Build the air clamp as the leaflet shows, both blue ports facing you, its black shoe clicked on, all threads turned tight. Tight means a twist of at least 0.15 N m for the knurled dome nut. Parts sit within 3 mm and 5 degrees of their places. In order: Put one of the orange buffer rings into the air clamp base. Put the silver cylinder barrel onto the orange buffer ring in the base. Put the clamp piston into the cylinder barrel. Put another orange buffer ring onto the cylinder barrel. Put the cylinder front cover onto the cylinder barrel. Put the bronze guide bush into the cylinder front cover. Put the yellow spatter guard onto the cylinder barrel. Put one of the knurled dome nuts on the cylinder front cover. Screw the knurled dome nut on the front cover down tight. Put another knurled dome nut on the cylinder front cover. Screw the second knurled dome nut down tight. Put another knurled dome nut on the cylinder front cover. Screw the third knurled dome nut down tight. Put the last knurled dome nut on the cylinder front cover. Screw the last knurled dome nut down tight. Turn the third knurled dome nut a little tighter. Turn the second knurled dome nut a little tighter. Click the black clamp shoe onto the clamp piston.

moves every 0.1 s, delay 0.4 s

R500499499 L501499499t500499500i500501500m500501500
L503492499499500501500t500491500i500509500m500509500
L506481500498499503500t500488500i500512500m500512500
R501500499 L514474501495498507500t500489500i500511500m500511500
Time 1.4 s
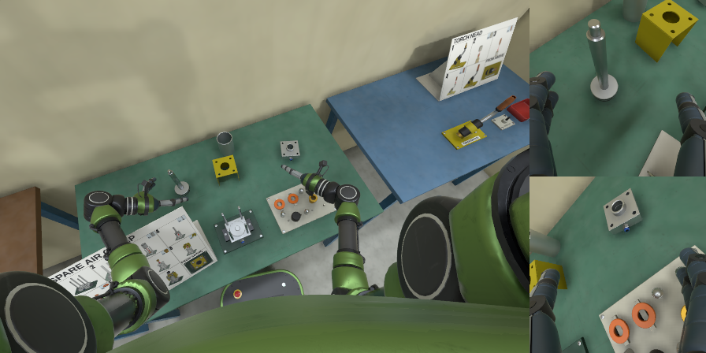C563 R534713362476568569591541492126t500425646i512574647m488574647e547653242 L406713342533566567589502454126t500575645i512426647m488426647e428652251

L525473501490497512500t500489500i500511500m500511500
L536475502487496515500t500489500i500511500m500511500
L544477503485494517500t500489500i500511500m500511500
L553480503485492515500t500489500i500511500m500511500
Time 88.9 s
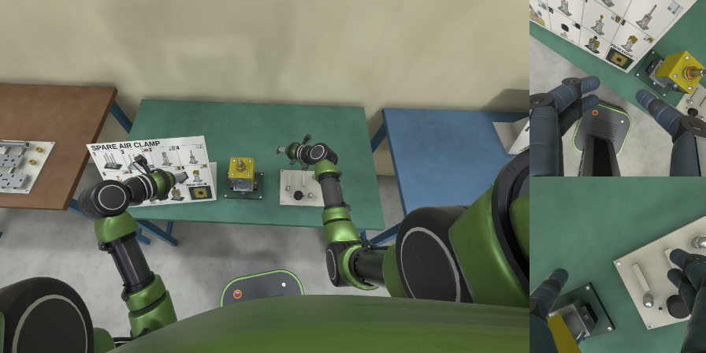C563 R528720380494594532588521457110t500435645i512563646m488563646e550653270 L429664325494592540588486546039t500529646i512473646m488472646e447653223

R523508493
R512503496494502499500
hold
hold
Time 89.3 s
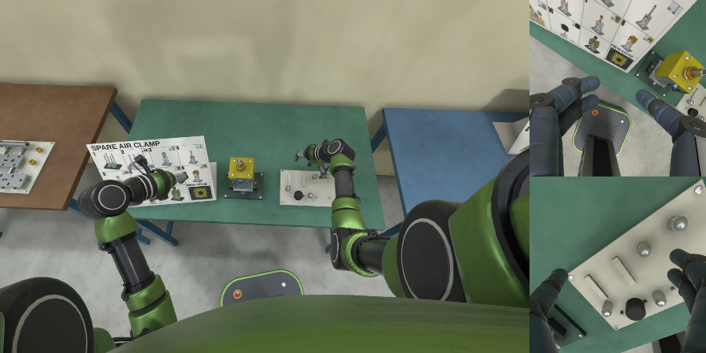C563 R547729376499600509583506445110t500435645i512563646m488563646e553651278 L429664325494592540588486546039t500529646i512473646m488472646e447653223

hold
hold
hold
hold
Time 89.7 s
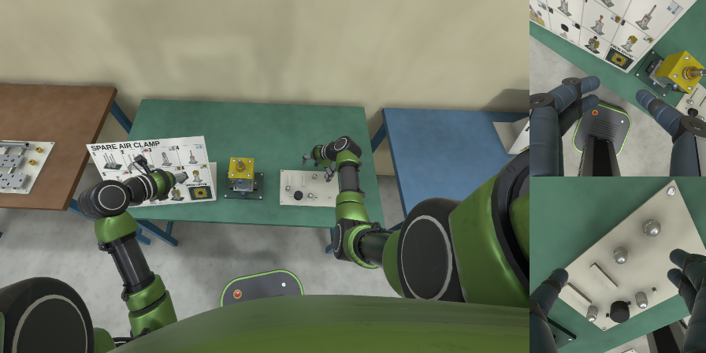C563 R553731374500600500582500442110t500435645i512563646m488563646e554650282 L429664325494592540588486546039t500529646i512473646m488472646e447653223

R499500499
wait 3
R500507499t500506500i500495500m500495500
R500515498t500514500i500487500m500487500
R500522498t500514500i500487500m500487500
R501525498t500513500i500487500m500487500
R501524498t500514500i500487500m500487500
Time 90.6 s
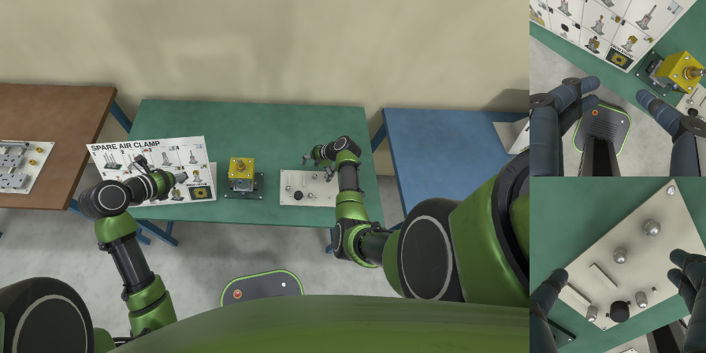C563 R553731374500600500582499442110t500435645i512563646m488563646e554650282 L429664325494592540588486546039t500529646i512473646m488472646e447653223

R501520498t500513500i500487500m500487500
R500513498t500513500i500488500m500488500
Rt500512500i500488500m500488500
Rt500512500i500488500m500488500
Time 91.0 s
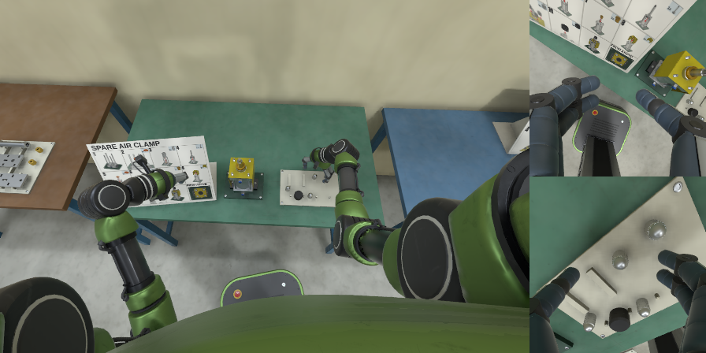C563 R553737374500600499582499442082t500450645i512549646m488549646e554650284 L429664325494592540588486546039t500529646i512473646m488472646e447653223

Rt500511500i500488500m500488500
Rt500506500i500492500m500492500
Rt500507498i500494499m500494499
Rt500503500i500497500m500497500
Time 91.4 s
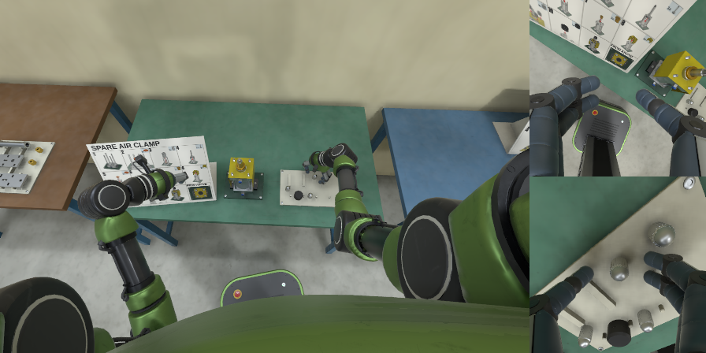C563 R553742373500600499582499442051t500466645i512534646m488534646e555649286 L429664325494592540588486546039t500529646i512473646m488472646e447653223

Rt500506499i500495499m500495499
Rt500515494i500487496m500487496
Rt500502501i500496501m500496501
Rt500497503i500499502m500499502
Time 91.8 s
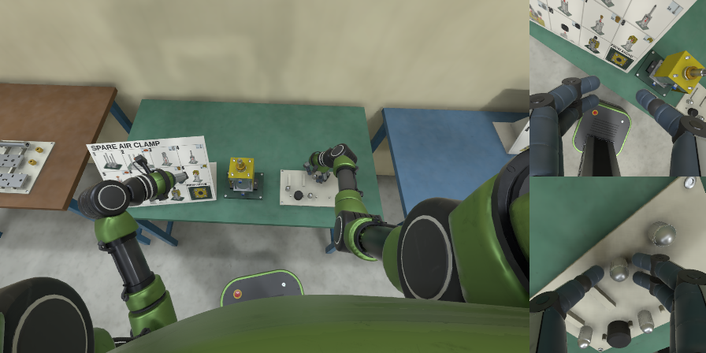C563 R553742373500600500582500442029t500477645i512523646m488523646e555649286 L429664325494592540588486546039t500529646i512473646m488472646e447653223

R500500500501501500500t500497502i500502501m500502501
Rt500507498i500495498m500495498
Rt500511496i500492497m500492497
R500499499500500500500t500502501i500497501m500497501
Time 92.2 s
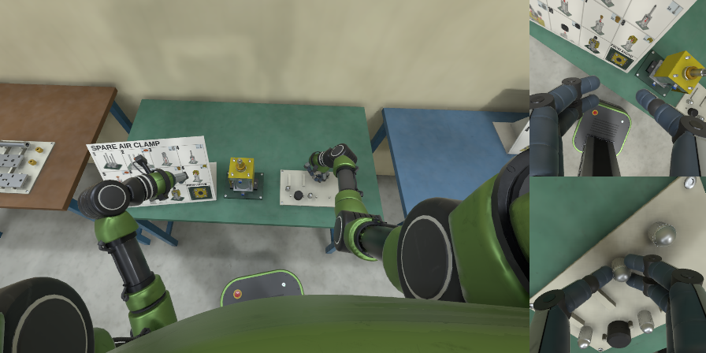C563 R553742373500600500582500442011t500487642i512515645m488515645e555649286 L429664325494592540588486546039t500529646i512473646m488472646e447653223

Rt500498501i500501501m500501501
Rt500502499i500498499m500498499
Rt500507496i500495497m500495497
Rt500508497i500495498
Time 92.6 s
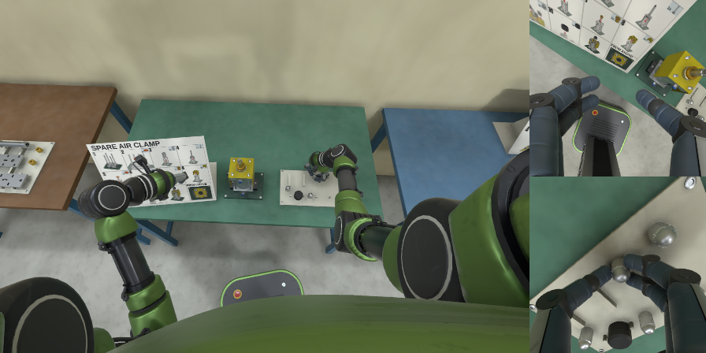C563 R553742374500600500581500442010t500487644i512514645m488514645e555649286 L429664325494592540588486546039t500529646i512473646m488472646e447653223

R499497499i500494498m500494498
R496486498502500501500
R491473497504499501500
R479460494509499502500
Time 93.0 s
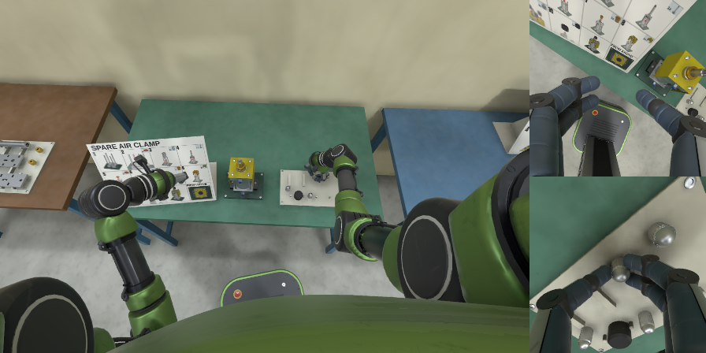C563 R553742373500600500581500442010t500487644i512514645m488514646e555649286 L429664325494592540588486546039t500529646i512473646m488472646e447653223

R466450491515499503500
R456445487519500504500
R450443486521500505500
R448443486521501505500
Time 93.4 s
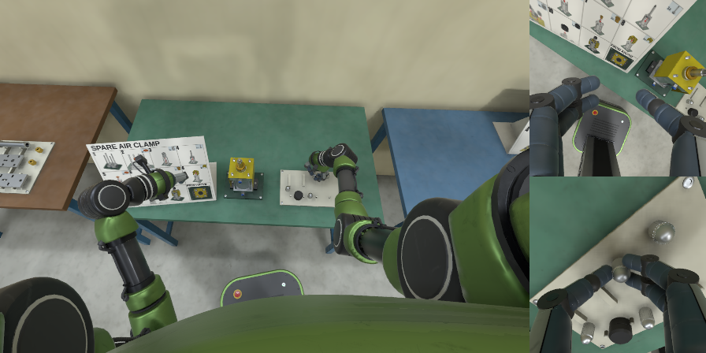C563 R552739373500600501581501442009t500487644i512513645m488514645e554650283 L429664325494592540588486546039t500529646i512473646m488472646e447653223

R446445487519501506500
R445447487516500506500
R443449487513500506500
R441451487510499507500
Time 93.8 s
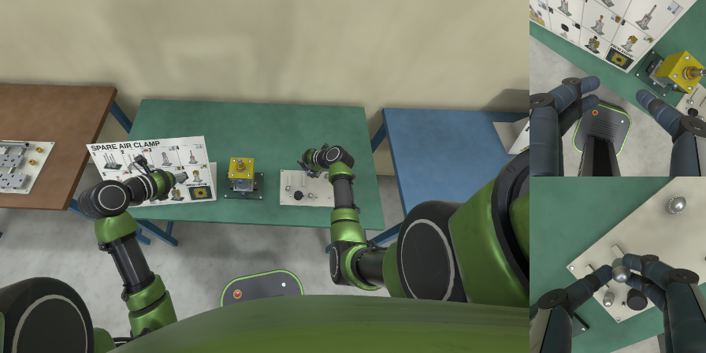C563 R541724371497598518581513444009t500487644i512513645m488514645e551653267 L429664325494592540588486546039t500529646i512473646m488472646e447653223

R439453486506498507500
R438455486501497505500
R436458487497496503500
R433461488491495500500
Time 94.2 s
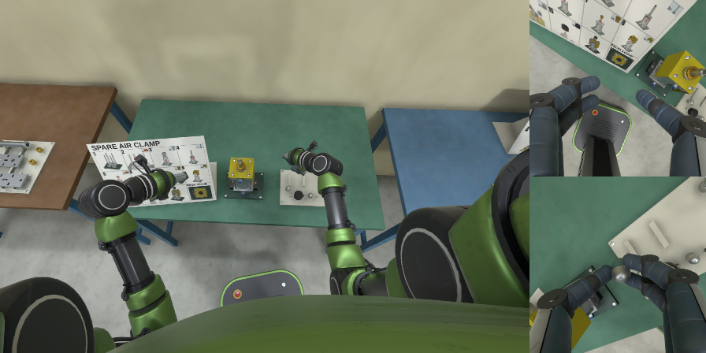C563 R524708368492593536580528447009t500487644i512513645m488514645e550654253 L429664325494592540588486546039t500529646i512473646m488472646e447653223

R432466488487495497500
R434471489483495493500
R437477489480495490500
R441483490478496488500
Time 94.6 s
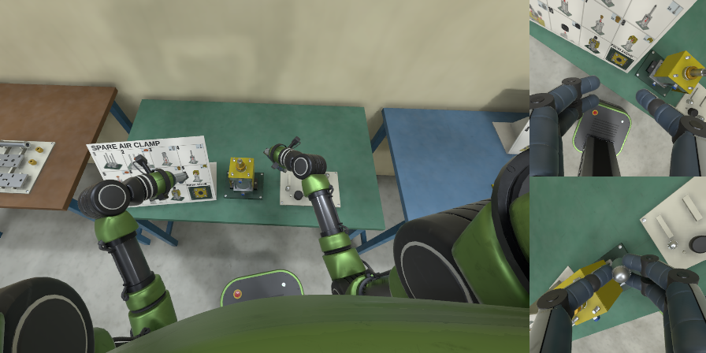C563 R505694364486591539580534450009t500487644i512513645m488514645e552654251 L429664325494592540588486546039t500529646i512473646m488472646e447653223

R445491490478497487500
R454511491480498488500
R463531493484498490500
R477541495490499494500
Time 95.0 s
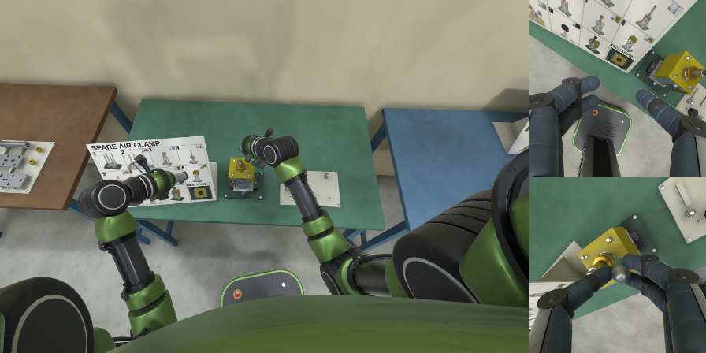C563 R484685361490597523584521450009t500487644i512513645m488514645e545654265 L429664325494592540588486546039t500529646i512473646m488472646e447653223

R488539497
R497527498
R500514498
hold
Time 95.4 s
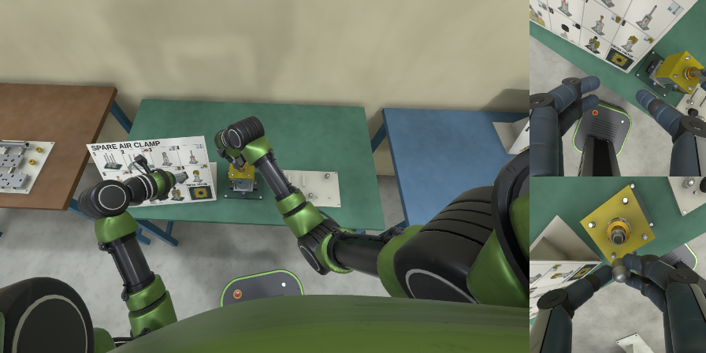C563 R470687358502600502587499450009t500487644i512513645m488514645e533650280 L429664325494592540588486546039t500529646i512473646m488472646e447653223

hold
hold
hold
R500503500
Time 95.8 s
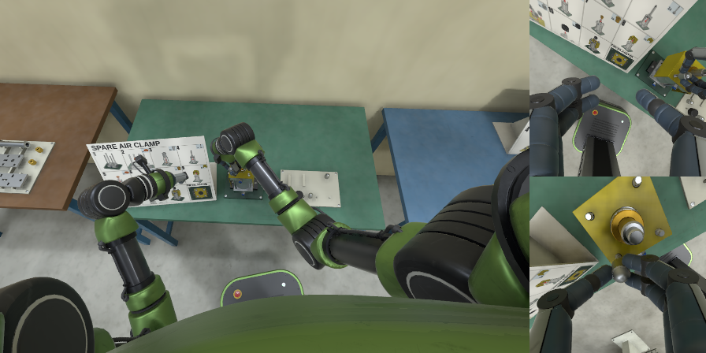C563 R467697357505600497587494451009t500487644i512513645m488514645e531649281 L429664325494592540588486546039t500529646i512473646m488472646e447653223

R500507501
R500510501
R500510501
R501510500
R501509499
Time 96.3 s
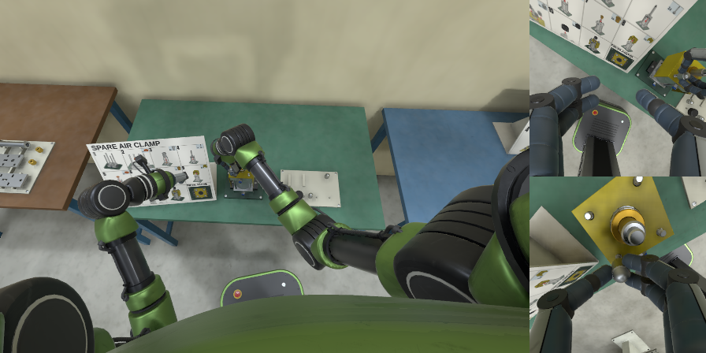C563 R466697357505600498587495451009t500487644i512513645m488514645e531649281 L429664325494592540588486546039t500529646i512473646m488472646e447653223

R501507499
hold
hold
hold
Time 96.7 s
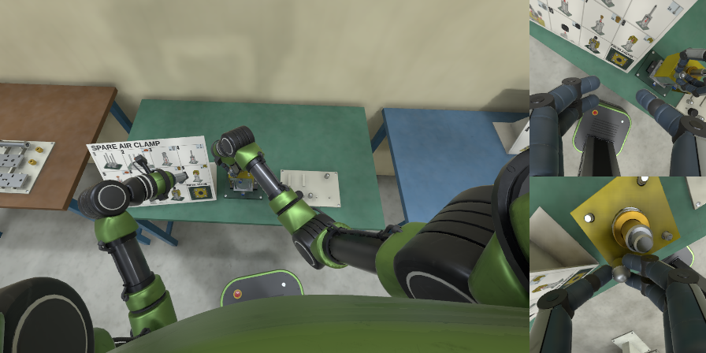C563 R466700357505600498587495451009t500487644i512513645m488514645e531649281 L429664325494592540588486546039t500529646i512473646m488472646e447653223

hold
Rt500503499i500497499m500497499
Rt500499500i500499500m500499500
R503500498500501501500t500498500i500501500m500501500
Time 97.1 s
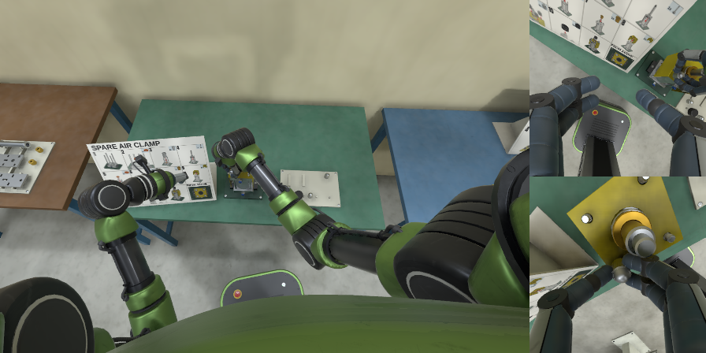C563 R466702358505600498587495451009t500488644i512513645m488514646e531649282 L429664325494592540588486546039t500529646i512473646m488472646e447653223

R505500497t500497500i500503500m500502500
R507500495t500496500i500504500m500504500
R508499495501500501500t500491500i500508500m500509500
R509499494t500480501i500516501m500517501
R509499494t500469500i500523501m500523501
R508499494501500501500t500470500i500527500m500527500
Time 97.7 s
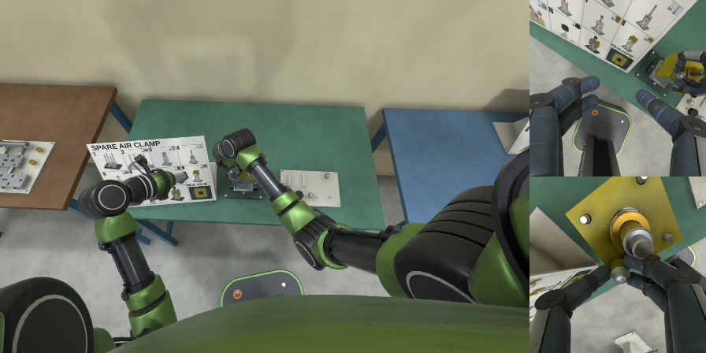C563 R467702357504600497587495450014t500485644i512516646m488516646e532649281 L429664325494592540588486546039t500529646i512473646m488472646e447653223

R508499495t500475500i500528500m500527500
R508499495t500486501i500519500
R508499495500500501500
R508499495501499502500
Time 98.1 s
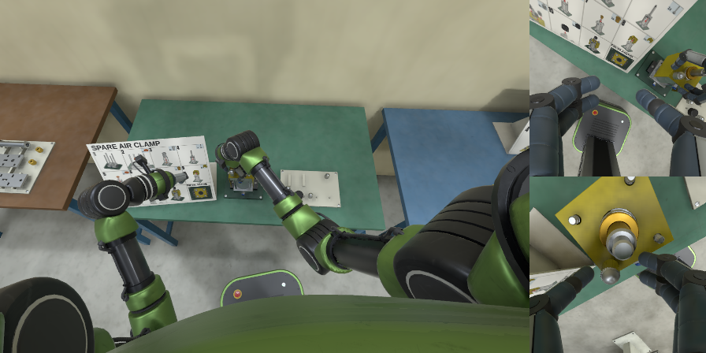C563 R469702356503600498587496450058t500459645i512535647m488535647e534650279 L429664325494592540588486546039t500529646i512473646m488472646e447653223

R507499495
R508500494
R508500494
R508499495500500501500
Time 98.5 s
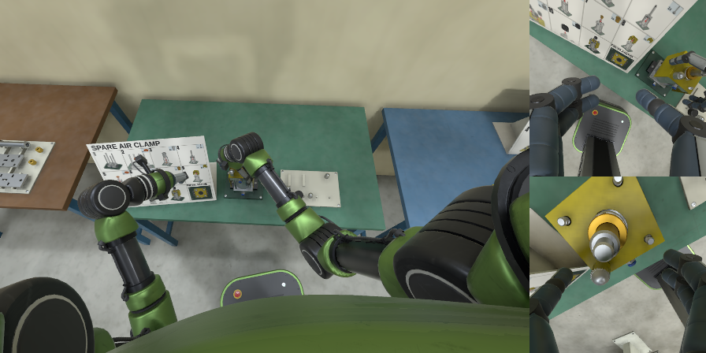C563 R471702354502600499587497450099t500441646i512557647m488557647e536651277 L429664325494592540588486546039t500529646i512473646m488472646e447653223

R509499496
R515499498
R521499501
R525499500
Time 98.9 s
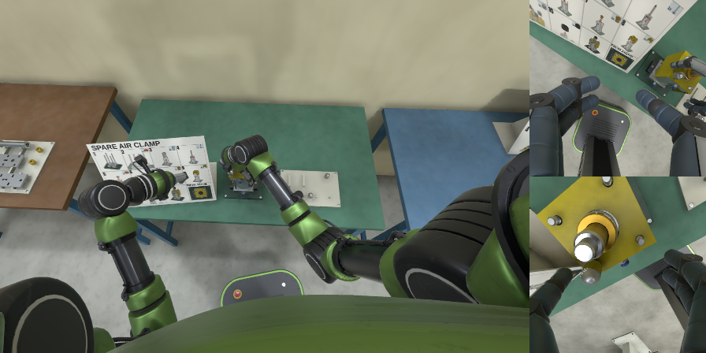C563 R473702353501600500587499451100t500440646i512558647m488558647e538652274 L429664325494592540588486546039t500529646i512473646m488472646e447653223

R526500495t500501500
R520500485500500500500
R512500477t500505501
R498500474t500507501
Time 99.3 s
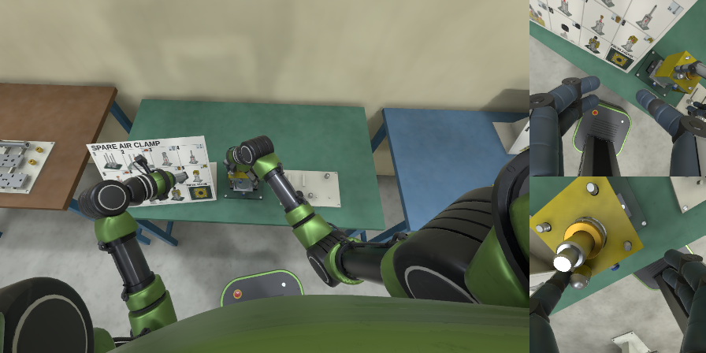C563 R478702353500600500587500451101t500439646i512558647m488558647e540652272 L429664325494592540588486546039t500529646i512473646m488472646e447653223

R486500475t500507501
R477500483
R475499498
R481499512t500496499
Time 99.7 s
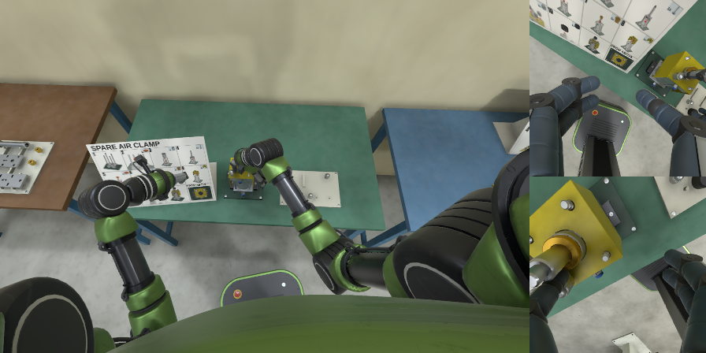C563 R484702350500600500586500449102t500438645i512558647m488558647e543653267 L429664325494592540588486546039t500529646i512473646m488472646e447653222

R490500520t500493499
R502500523t500491499
R513499522t500491499
R522499513t500496499
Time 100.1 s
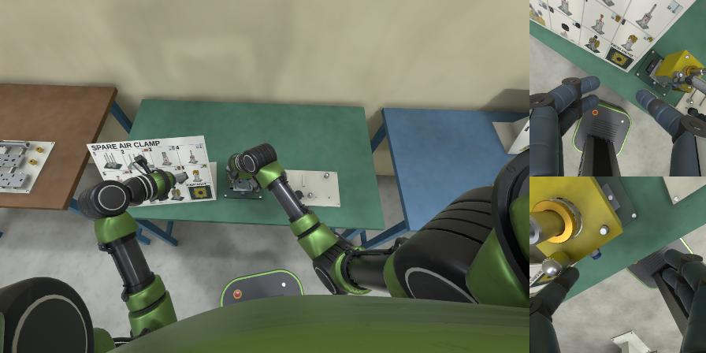C563 R478702347500600500587500450092t500448646i512558647m488558647e543653268 L429664325494592540588486546039t500529646i512473646m488472646e447653224

R525499500
R520499486t500502500
R511499477t500505501
R497500475t500506502
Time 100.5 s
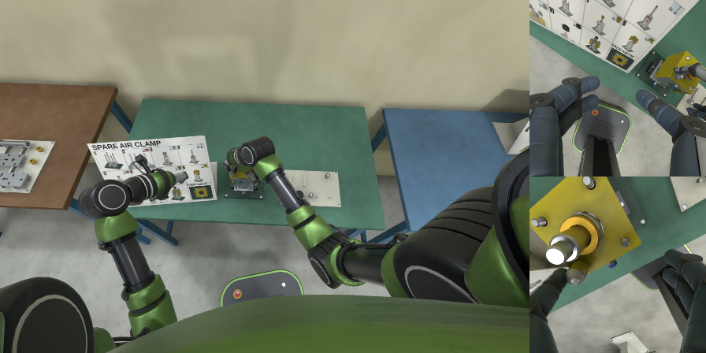C563 R479702352500600500588500452104t500437645i512558647m488558647e541652271 L429664325494592540588485546039t500529646i512473646m488472646e448653223

R484500476500499500500t500507502
R476501484
R474500498
R480499512t500496499
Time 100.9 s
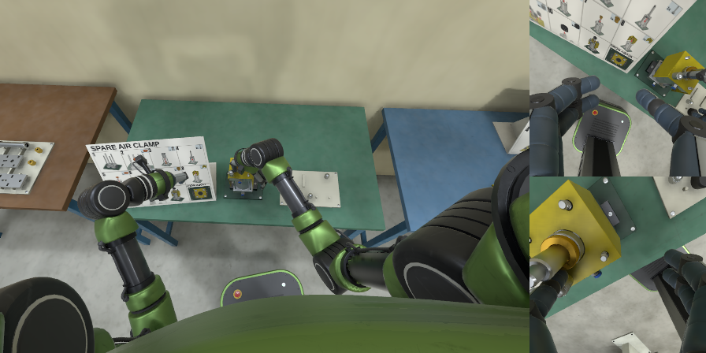C563 R484702350500600500586500449104t500437644i512558647m488558647e543653267 L429664325494592540588486546039t500529646i512473646m488472646e447653222

R489499520t500493499
R501499523t500491498
R512499522t500490498
R522499514t500494499
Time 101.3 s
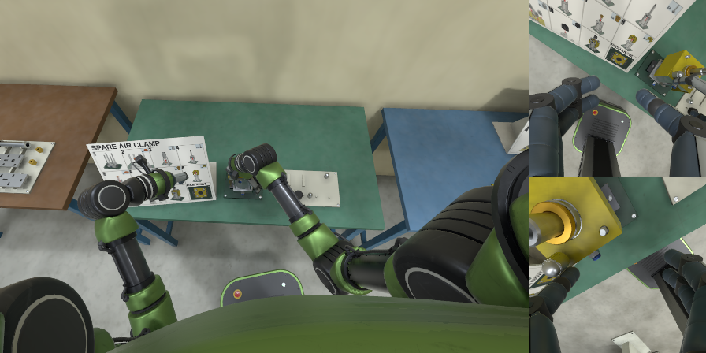C563 R478702347500600500587500450092t500448647i512558647m488558647e543653267 L429664325494592540588486546039t500529646i512473646m488472646e447653224

R525499501t500499500
R520499487t500502500
R511499477t500504501
R497499475t500506501
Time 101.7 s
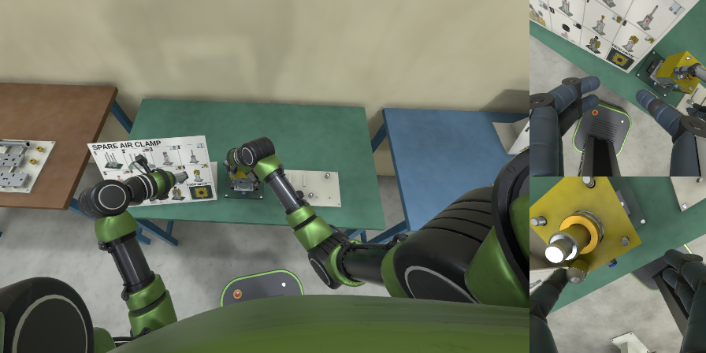C563 R479702352500600500587500451104t500437644i512558647m488558647e541652271 L429664325494592540588485546039t500529646i512473646m488472646e448653223

R485499476t500507501
R476500484t500505501
R473500496t500499500
R479499511
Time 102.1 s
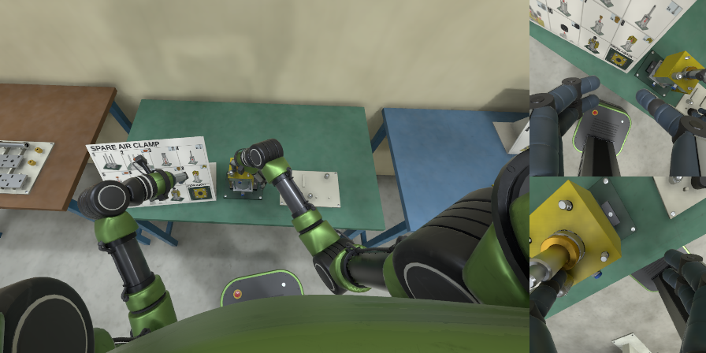C563 R484702350500600501586500449105t500436644i512558647m488558647e543653267 L429664325494592540588486546039t500529646i512473646m488472646e447653222

R488499520t500493499
R501499524t500491499
R512499522t500489499
R522499515t500493499
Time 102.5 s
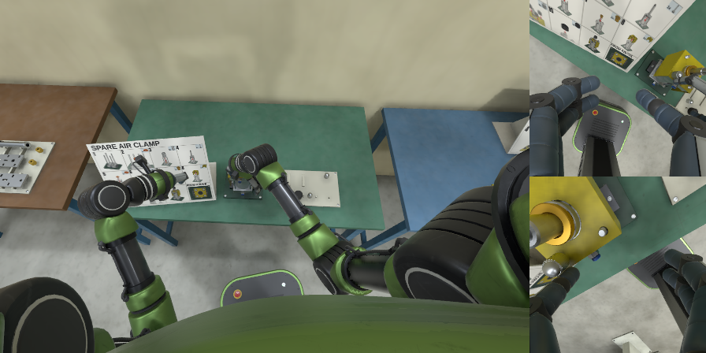C563 R478702347500600500586500450092t500448646i512558647m488558647e543653267 L429664325494592540588486546039t500529646i512473646m488472646e447653224

R525500501
R520499487t500502500
R510499477t500504501
R497499475t500506501
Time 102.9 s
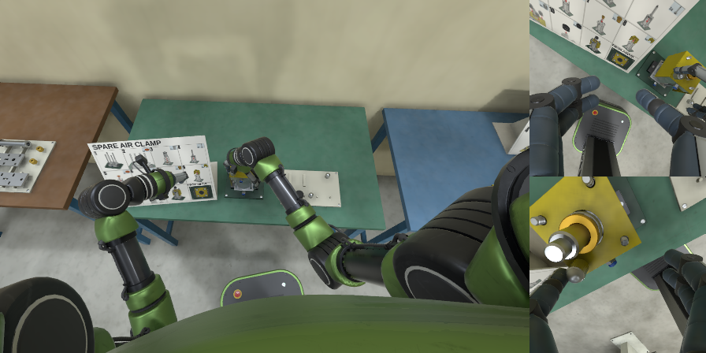C563 R479702352500600500587500451104t500436645i512558647m488558647e541652271 L429664325494592540588485546039t500529646i512473646m488472646e448653223

R484499477t500507501
R476500484t500505501
R473500496t500499500
R480499511t500496499
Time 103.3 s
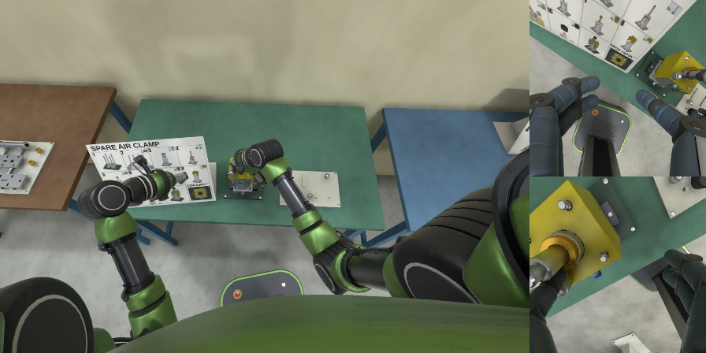C563 R484702350500600501586500449105t500436645i512558647m488558647e543653267 L429664325494592540588486546039t500529646i512473646m488472646e447653222

R488499520t500492499
R500499523t500489498
R510499524t500483498
R518499521t500478497
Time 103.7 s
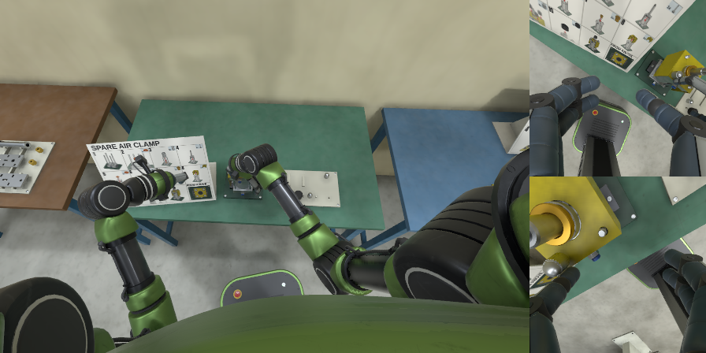C563 R478702347500600500586500450091t500449647i512558647m488558647e543653267 L429664325494592540588486546039t500529646i512473646m488472646e447653224

R523499516t500476497
R521499509t500477496
R515499501t500478495
R502499494t500478495
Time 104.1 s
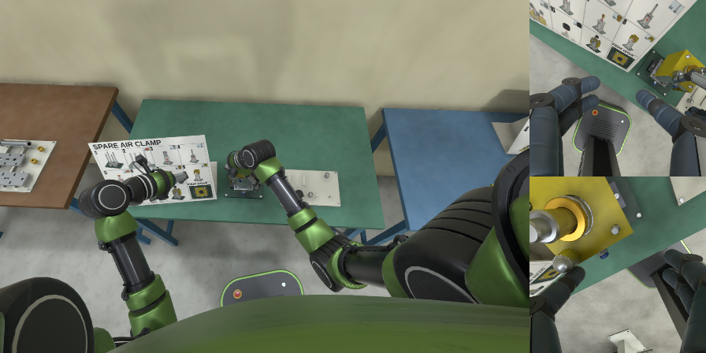C563 R478702350500600498589500454087t500454647i512558647m488558647e541653272 L429664326494591540588485546039t500529646i512473646m488472646e447653226

R492499487t500482495
R489498489
hold
Rt500487496
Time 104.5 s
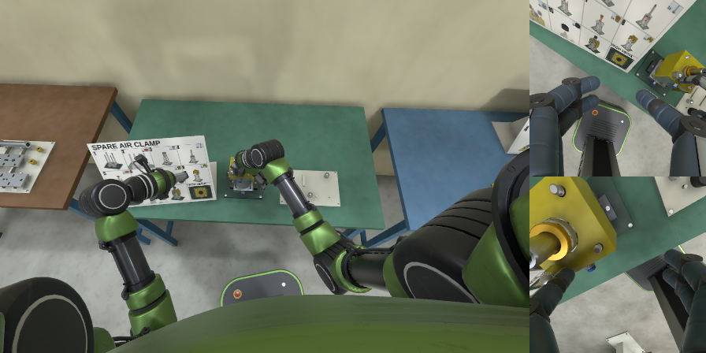C563 R484702349500600499588500453100t500441645i512558647m488558647e543653268 L429664326494592540588486546039t500529646i512473646m488472646e446653224

Rt500488496
hold
Rt500491497
hold
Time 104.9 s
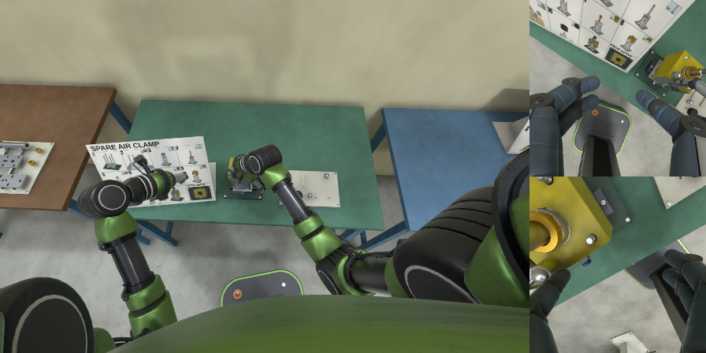C563 R482702345501600500587499451103t500438645i512558647m488558647e544654265 L429664325494592540588486546039t500529646i512473646m488472646e446653224

R496497503t500492498
R490497503t500493498
R484497504t500494499
R481497509
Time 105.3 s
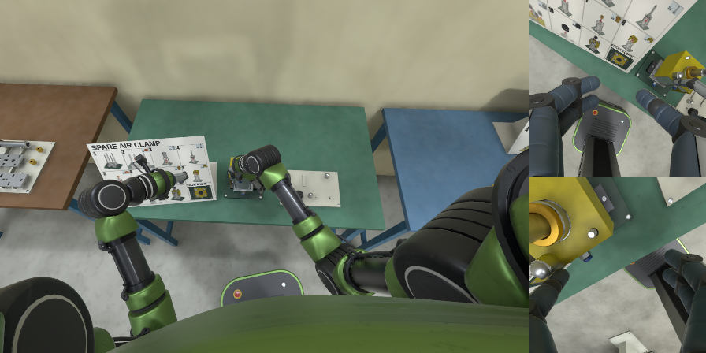C563 R482702345501600499587499451104t500437644i512558647m488558647e544654265 L429664325494592540588486546039t500529646i512473646m488472646e447653224

R483498514t500494499
R488498518t500493498
R495499518t500498499
R500499512t500505501
